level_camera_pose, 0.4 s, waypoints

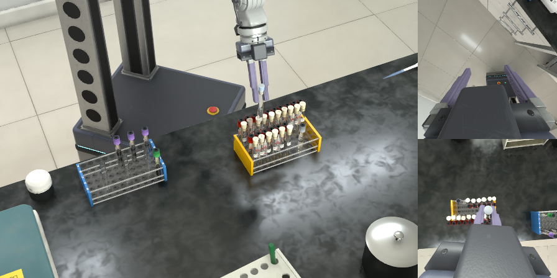R 97 1071 1172, 12 90 -43, -96 0 -27, 12. L 563 1095 1814, 0 100 0, -36 0 -93, 80. Camera 1284, -2 72 69, 100 2 0
R524768543512590457404500473012 L641774703500600500464500407080

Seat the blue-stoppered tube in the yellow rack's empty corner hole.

R560768548516590458406500465000
